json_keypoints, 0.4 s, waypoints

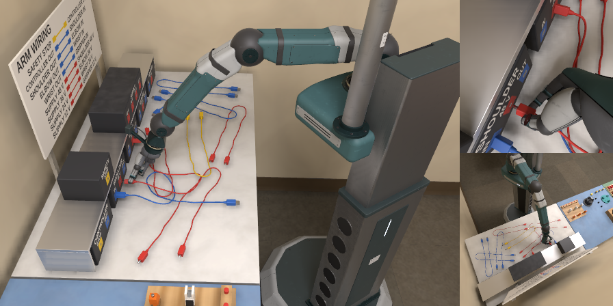R 378 630 836, -25 71 -66, 65 -38 -66, 4, tips 17 32 124, 17 58 126, 7 45 63. Base. Camera -613 862 1814, 64 -39 -66, -51 -86 1
{"arm": {"points": [408.2, 544.9, 914.5, 370.1, 634.9, 843.8, 385.8, 625.6, 827.8], "thumb": [17.4, 32.3, 124.5], "index": [17.3, 57.7, 125.7], "middle": [6.6, 45.4, 62.8]}, "base": [0.0, 0.0, 0.000]}

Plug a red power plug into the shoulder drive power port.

{"arm": {"points": [411.8, 550.3, 913.6, 375.1, 639.5, 841.5, 388.0, 631.9, 828.3], "thumb": [18.4, 47.9, 119.6], "index": [19.0, 42.2, 119.5], "middle": [6.6, 45.4, 62.9]}, "base": [-0.3, 0.0, 0.000]}
